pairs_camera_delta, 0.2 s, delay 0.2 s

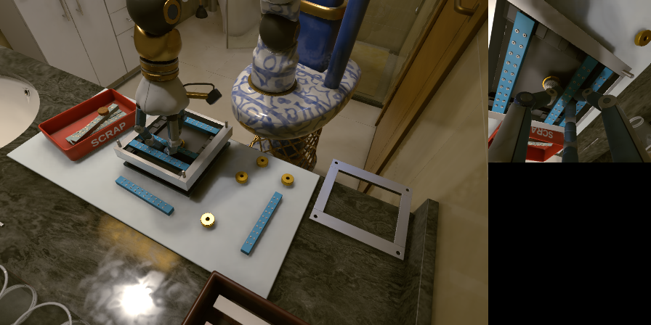R -156 -37 553, -12 74 67, -44 56 -70, 17, tips 0 -20 147, 10 10 146, -12 9 145. Camera 481, 4 -64 -77

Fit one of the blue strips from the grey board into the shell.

position x=+1 y=-2 z=+0 grip=+8 thumb thumb_x=+0 thumb_y=-5 thumb_z=+0 index index_x=+5 index_y=+1 index_z=+0 middle middle_x=-4 middle_y=+2 middle_z=+0
